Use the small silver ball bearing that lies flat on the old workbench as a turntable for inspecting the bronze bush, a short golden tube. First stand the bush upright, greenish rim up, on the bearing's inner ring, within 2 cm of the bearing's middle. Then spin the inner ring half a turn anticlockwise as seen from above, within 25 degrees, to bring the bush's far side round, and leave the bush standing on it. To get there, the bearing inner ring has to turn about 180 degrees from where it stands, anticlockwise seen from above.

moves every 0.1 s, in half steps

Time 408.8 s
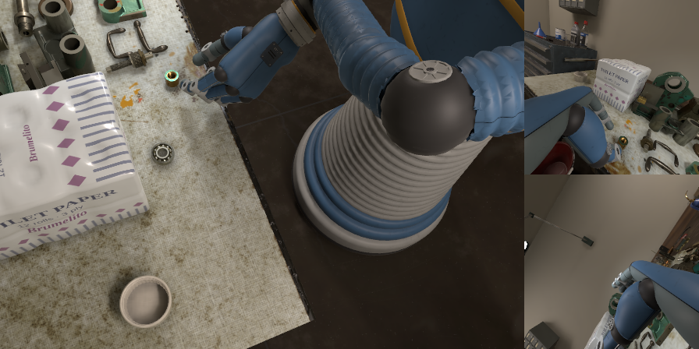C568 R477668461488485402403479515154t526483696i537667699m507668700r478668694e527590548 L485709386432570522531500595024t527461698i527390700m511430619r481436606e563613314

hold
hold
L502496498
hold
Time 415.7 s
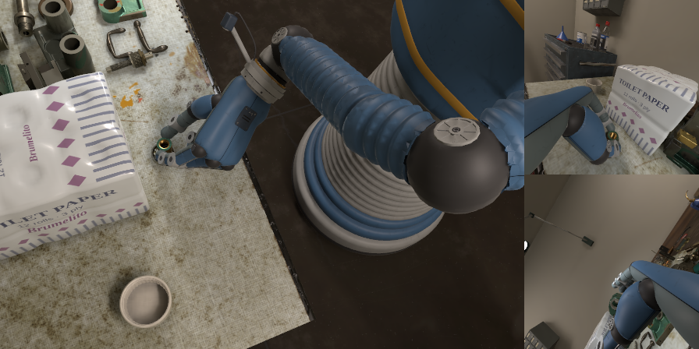C568 R477668461488485402403479515154t526483696i537667699m507668700r478668694e527590548 L474714346429570507509500600013t527453697i529400700m511428601r481431590e569613297

Lt500503499i500497499
Lt500504500i499496500
Lt500506500i499493500m500502508r500503507
Lt500504501m500501507r500502508
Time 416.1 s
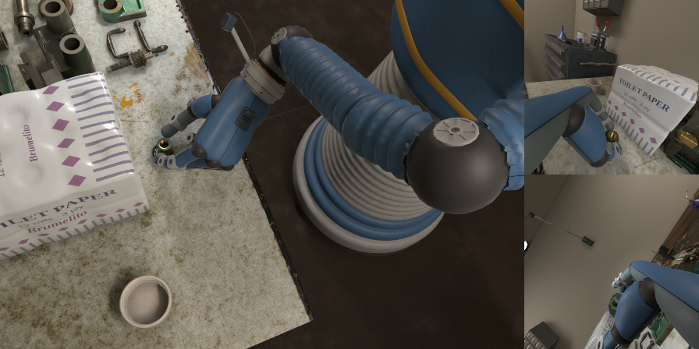C568 R477668461488485402403479515154t526483696i537667699m507668700r478668694e527590548 L474715346429570507509500600020t527458697i528394700m511430605r481433594e569614297

Li499496500m500501512r500502508
Lm500500507r500501509
L502496498500502500500m499499506r500501508
L502496496500510500500m499500504r500501506
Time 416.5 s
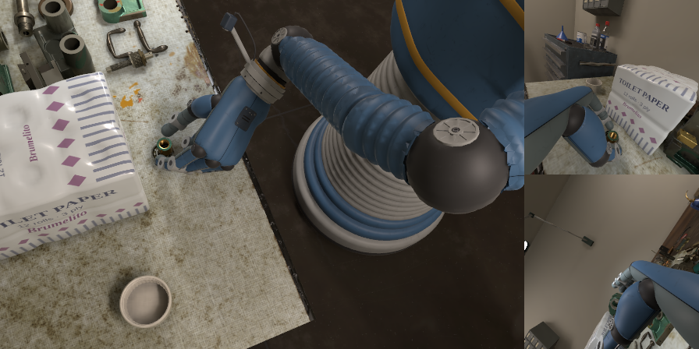C568 R477668461488485402403479515154t526483696i537667699m507668700r478668694e527590548 L473715346429570507509500600023t527459698i528391700m511430614r481435605e569614297

L500496494500522500500m500500504
L500496490500540500500m500500503
L500496488500552500500m500500503r500500501
L500494488502558500500
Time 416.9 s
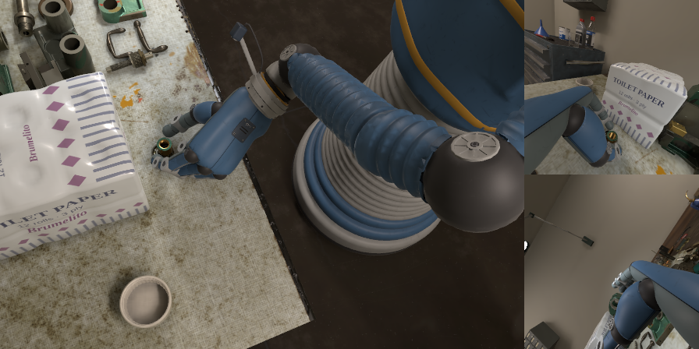C568 R477668461488485402403479515154t526483696i537667699m507668700r478668694e527590548 L473715345432570520528501596023t527459698i528391700m511430619r481435606e572610290

L502494490502554500500
L504494492502546500500e540474436
L504494494500536500500t499496500i500504500e530482454
L504496496500522500500t499488500i501511500
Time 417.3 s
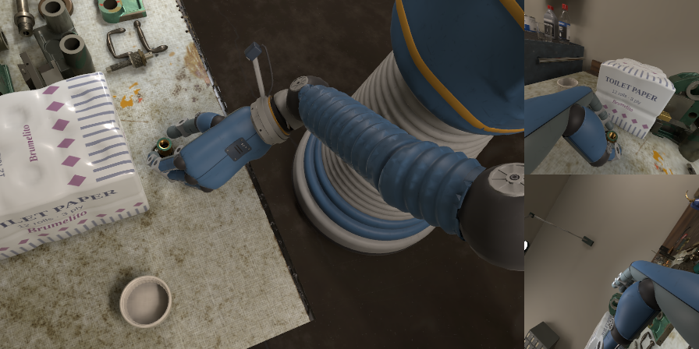C568 R477668461488485402403479515154t526483696i537667699m507668700r478668694e527590548 L473714345438570536550500586019t526457698i528393700m511430619r481435607e578604280

Li501512500
Lt500498500i500502500
Lt501494497i501507497m500500497r500500497
Lt502484494i503516494m500501495r500500495
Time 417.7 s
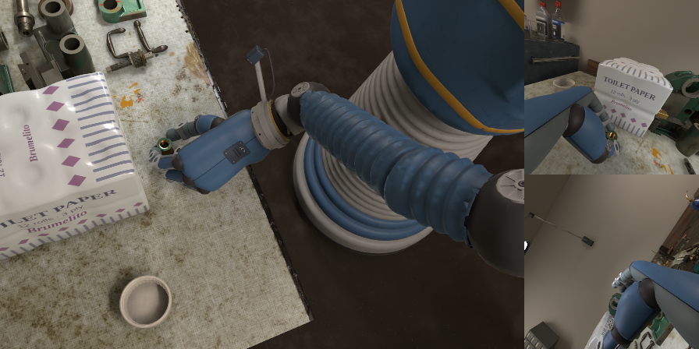C568 R477668461488485402403479515154t526483696i537667699m507668700r478668694e527590548 L473714345440570538553500585010t526451697i529400699m511430618r481435605e579603278

Lt503477493i504522493m500501495
Li503520494m500500495r500500495
Lt503477494i503521494m500500495r500500495
Li503521493m500500495
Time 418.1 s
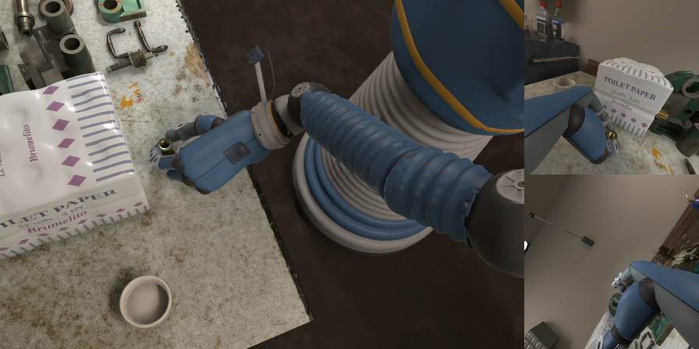C568 R477668461488485402403479515154t526483696i537667699m507668700r478668694e527590548 L473714345440570538553500585008t526449697i529400699m511430611r482435598e579603278

Lm500500495r500499496
Li503522493m500500495r500499496
Lm500500495r500499496
L502496498502500500500m500499496r500499496
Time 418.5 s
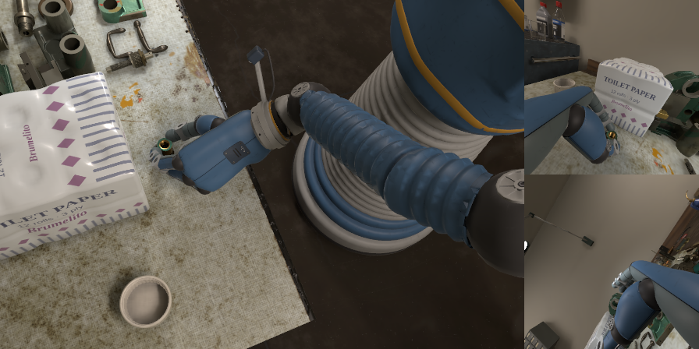C568 R477668461488485402403479515154t526483696i537667699m507668700r478668694e527590548 L473714345440570538553500585008t526450697i529400699m511430605r481434593e579603278

L502494496508500496500
L500494494514500492500m500498497r500498498
L498494492520500488500
L496498492522500488500
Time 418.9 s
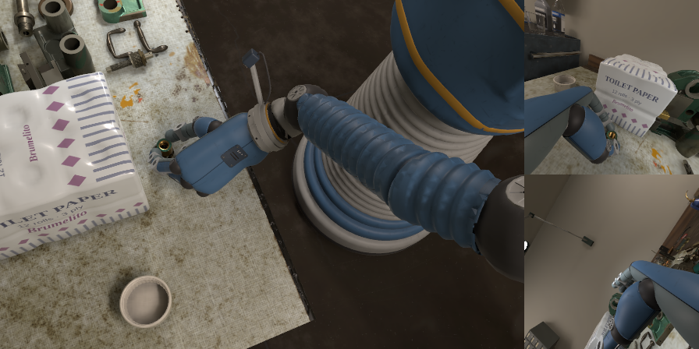C568 R477668461488485402403479515154t526483696i537667699m507668700r478668694e527590548 L473714345443570542553492585009t526450697i529400699m511428601r481432591e580602276

L498504496516496490500
L500512498510488494500
L504514502504478498500
L506514506502468500500
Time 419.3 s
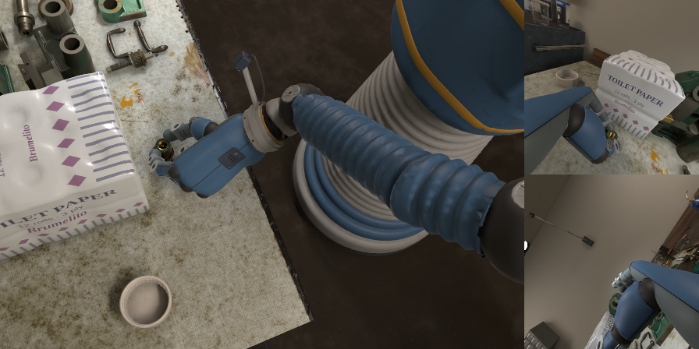C568 R477668461488485402403479515154t526483696i537667699m507668700r478668694e527590548 L472714345442569543547485587010t527450697i529401699m511428601r481432591e581602275

L506512508500458500500
L506512510500452498500
L506510512500448498500
L504510512500446498500
